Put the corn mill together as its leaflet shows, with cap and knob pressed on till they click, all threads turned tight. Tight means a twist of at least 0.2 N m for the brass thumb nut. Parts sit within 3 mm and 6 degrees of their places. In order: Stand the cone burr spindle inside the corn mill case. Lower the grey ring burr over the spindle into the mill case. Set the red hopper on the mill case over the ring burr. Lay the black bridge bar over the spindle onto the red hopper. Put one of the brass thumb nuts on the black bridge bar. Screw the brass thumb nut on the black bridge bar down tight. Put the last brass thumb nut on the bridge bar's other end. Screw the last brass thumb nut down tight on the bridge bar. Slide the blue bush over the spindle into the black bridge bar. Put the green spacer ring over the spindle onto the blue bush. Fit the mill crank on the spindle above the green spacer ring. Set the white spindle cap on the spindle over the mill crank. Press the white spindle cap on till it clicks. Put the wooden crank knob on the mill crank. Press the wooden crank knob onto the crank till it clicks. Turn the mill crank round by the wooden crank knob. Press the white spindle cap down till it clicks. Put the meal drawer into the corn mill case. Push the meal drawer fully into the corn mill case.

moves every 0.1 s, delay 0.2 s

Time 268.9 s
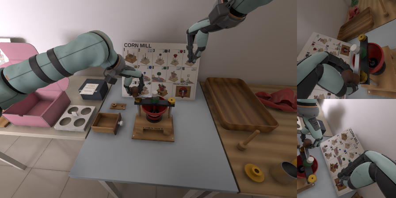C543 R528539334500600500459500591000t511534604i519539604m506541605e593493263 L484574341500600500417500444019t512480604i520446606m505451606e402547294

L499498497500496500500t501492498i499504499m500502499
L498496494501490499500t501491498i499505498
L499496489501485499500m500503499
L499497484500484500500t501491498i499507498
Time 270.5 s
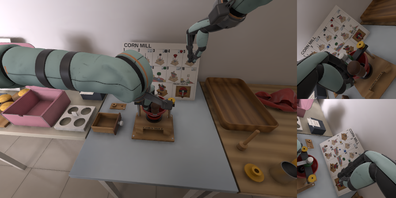C543 R528539334500600500459500591000t511533603i519539604m506541605e593493264 L498574319500600500482500402000t513467601i519456603m505456602e421524297

L500498499500499500500t500498500m500502500
Lt500497499i499503500m500503500
Li499503500
hold
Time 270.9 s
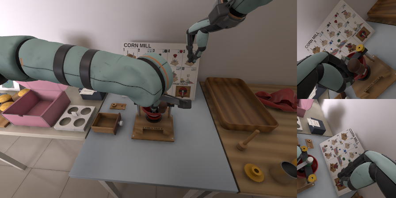C543 R528539334500600500459500591000t511534603i520539604m506541605e593493263 L501574318500600500491500400000t513466602i519457604m505457603e424523297

Lt500501501i500501500m500500501
Lt500506502i501495501m500493502
L499498499t499515502i502486501m501483502
Lt499519502i501483501m500481501
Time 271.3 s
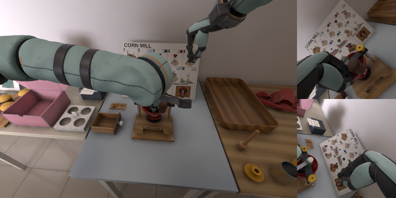C543 R528539334500600500459500591000t511534603i520539605m506541605e593493264 L501573318500600500491500400000t513467603i519457604m505457604e424523297

L500497499i500482500m500483500
L500494499m499490500
L499490498
L499485498
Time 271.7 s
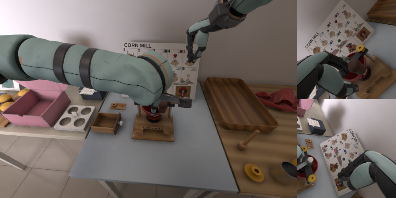C543 R528539334500600500459500591000t511534603i520539605m506541605e593493263 L501573318500600500491500400035t512485605i520438605m506437605e424522297

L500481499
L500480499
L499481499
L499488499
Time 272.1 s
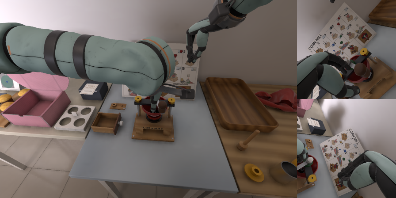C543 R528539334500600500459500591000t511534603i520539605m506541605e593493264 L501565318500600500491500400039t512486605i520435605m505435605e424518295

hold
hold
L499499499
L495499501
L490500504
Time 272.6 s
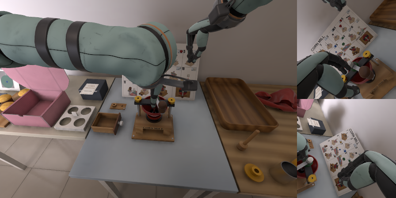C543 R528539334500600500459500591000t511534603i520539605m506541605e593493264 L501563318500600500491500400039t512486605i520435605m505435605e423516295

L484501507
L480501510
L478501511
L478500511
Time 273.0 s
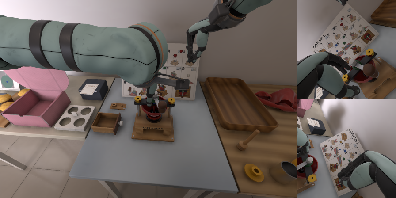C543 R528539334500600500459500591000t511534603i520539605m506541605e593493264 L496563321500600500490500400039t512486605i520435605m505435605e417519294

L483500508
Rm499499500 L489500504
L495499502
L498498500
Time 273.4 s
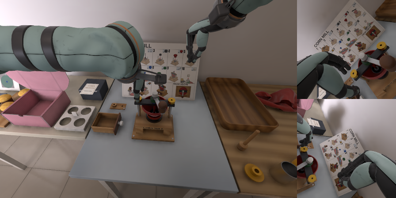C543 R528539334500600500459500591000t511534603i520539605m506541605e593493263 L488564326500600500490500400039t512486605i520435605m505435605e411521293

hold
hold
L502500498
L505502496
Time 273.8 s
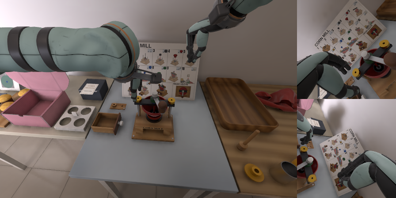C543 R528539334500600500459500591000t511534603i520539605m505541605e593493264 L487564326500600500490500400039t512486605i520435605m505435605e410521292

L510506493
L516509490
L521512487499500500500e522505509
L523515485e524505509
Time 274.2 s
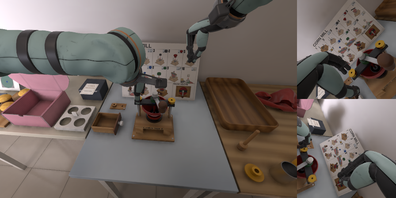C543 R528539334500600500459500591000t511534603i520539605m505541605e593493264 L491567324500600501491501400039t512486605i520435605m505435605e414521294

L520514487e522506508
L516509489
L508505493500500500500
hold
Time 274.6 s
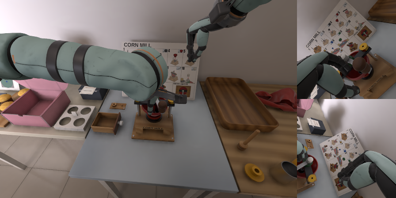C543 R528538334500600500459500591000t511534603i520539605m505541605e593493263 L500573318500600499491499400039t512486605i520435605m505435605e423522297

Rt500504499
hold
hold
hold
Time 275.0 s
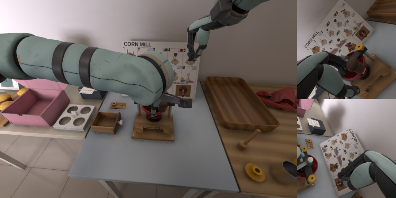C543 R528538334500600500459500591000t511534603i520539605m505541605e593493263 L501573318500600499491499400039t512486605i520435605m505435605e424522297

Lt501494500i500504500m500505500
Rt500504499
Lt500494500i500504500
Lt500495500i500504500m500505500
Lt500496500i500504500m500504500
Rt500504499 Lt500495500m500505500
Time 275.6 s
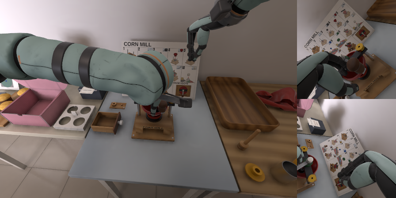C543 R528538334500600500459500591000t511534603i520540605m505542605e593493263 L501573318500600499491499400029t513481605i520439605m505440605e424522297

Lt500495500i500504500m500505500
Li500504500m500505500
Lt500495500m500505500
Lt500495500i500504500m500505500
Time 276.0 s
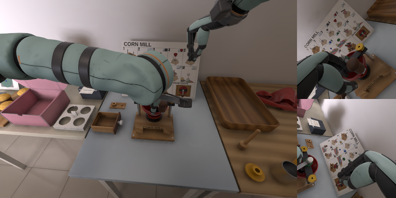C543 R528538334500600500459500591000t511535604i520540605m505542605e593493263 L501573318500600499491499400018t513475605i520444605m505446605e424522297

Lt500495500i500504500m500505500
Lt500495500i500504500m500505500
Lt500495500i500504500m500505500
Lt500495500i500504500m500505500
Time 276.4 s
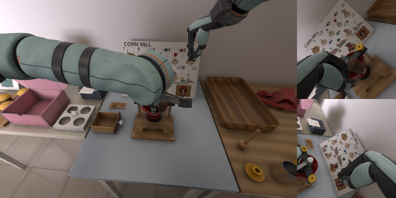C543 R528538334500600500459500591000t511535604i520540605m505542605e593493263 L501573318500600499491499400008t513470605i520448605m505452605e424522297

Lt500495500i500504500m500505500
Li500504500
L500498499i500504500
Li500505500
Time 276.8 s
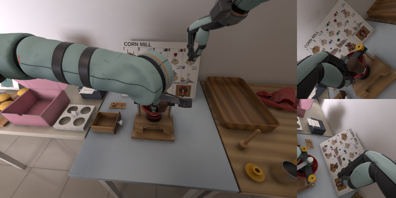C543 R528538334500600500459500591000t511535604i520540605m505542605e593493263 L501573318500600499491499400000t513465605i520453605m505457606e424522297

L499497499t500496499i500501500m500502499
Lt500493497i499501499m500503498
Lt500495498i500500499m500502499
L500499499i500501499m500502499
